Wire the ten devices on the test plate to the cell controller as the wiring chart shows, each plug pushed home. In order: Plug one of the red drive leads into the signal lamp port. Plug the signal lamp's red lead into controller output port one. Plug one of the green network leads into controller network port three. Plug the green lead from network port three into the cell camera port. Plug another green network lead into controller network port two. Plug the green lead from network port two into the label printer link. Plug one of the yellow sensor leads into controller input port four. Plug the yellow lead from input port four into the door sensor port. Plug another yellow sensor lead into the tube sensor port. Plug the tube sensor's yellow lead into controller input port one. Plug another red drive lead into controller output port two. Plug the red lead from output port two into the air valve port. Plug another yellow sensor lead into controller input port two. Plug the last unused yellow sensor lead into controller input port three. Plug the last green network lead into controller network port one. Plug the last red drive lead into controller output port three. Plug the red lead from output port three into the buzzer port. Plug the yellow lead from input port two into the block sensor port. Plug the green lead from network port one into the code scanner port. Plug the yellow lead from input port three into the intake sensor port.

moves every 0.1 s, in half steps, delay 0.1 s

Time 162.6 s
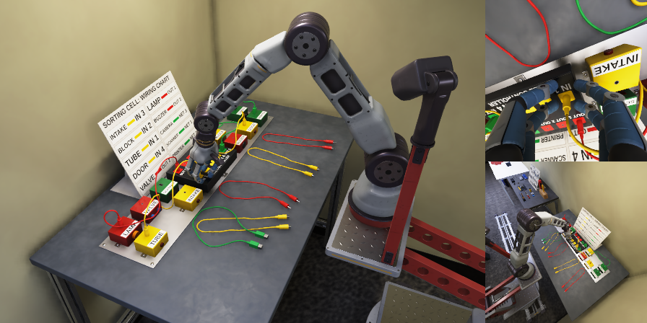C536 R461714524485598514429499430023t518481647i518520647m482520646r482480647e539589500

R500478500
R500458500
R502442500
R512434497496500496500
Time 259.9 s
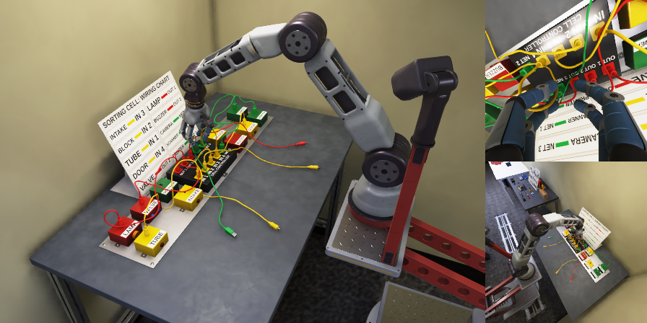C536 R457695555495599515424506435024t518480646i518520647m482520647r482480646e539592513

R604482539487472461500t500508497i500486495m500487496r500512496
R608486541485470459500t500502500i500499500m500499500r500502500
R610488541485470457500t500504499i500495499m500494498r500506499
R608496539487470457500t500508497i500489496m500488495r500511496
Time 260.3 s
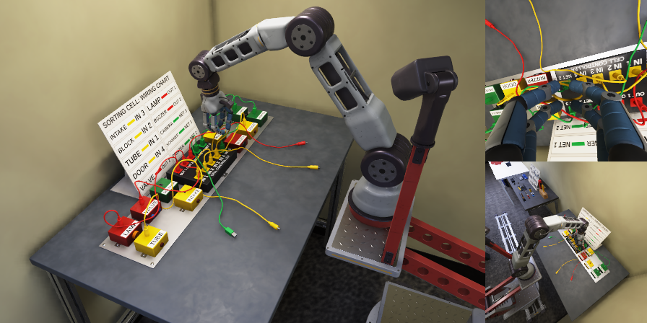C536 R480690562520598506442517420010t518485645i518511644m482513645r482487644e543590518

R606504539487470459500t500498501i500504501m500504501r500497501
R604514539487470459500t500496502i500507503m500507503
R602524537487470457500
R600534537487470457500i500505502r500495502
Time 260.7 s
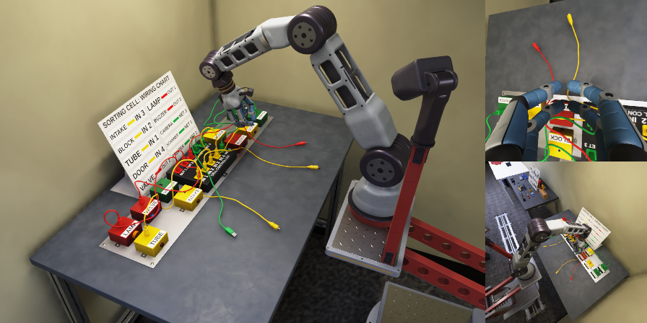C536 R504690571547588504468521408011t518485646i518512645m482513645r482487645e545591523

R600536537487470457500
R600538537487470457500
R600540537487470457500
R600542537487468459500
